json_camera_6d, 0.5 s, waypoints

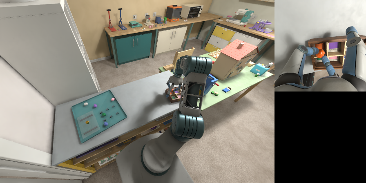R 321 -22 936, 0 66 75, 80 45 -40, 19, tips 0 -20 157, 107 0 151, 0 18 157, -107 0 151. Base. Head -25 49. Camera 1565, 0 -66 -75
{"arm": {"position": [0.321, -0.022, 0.936], "rotation": [0.602, -0.601, 0.526, 0.799, 0.453, -0.396], "gripper": 0.019, "thumb": [0.000, -0.020, 0.157], "index": [0.107, 0.000, 0.151], "middle": [0.000, 0.018, 0.157], "ring": [-0.107, 0.000, 0.151]}, "base": [0.000, 0.000, 0.000], "head": [-0.439, 0.849]}

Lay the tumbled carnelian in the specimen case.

{"arm": {"position": [0.321, -0.001, 0.961], "rotation": [0.601, -0.604, 0.523, 0.799, 0.452, -0.397], "gripper": 0.004, "thumb": [0.000, -0.015, 0.156], "index": [0.107, 0.000, 0.151], "middle": [0.000, 0.011, 0.155], "ring": [-0.107, 0.000, 0.151]}, "base": [0.000, 0.000, 0.000], "head": [-0.439, 0.849]}
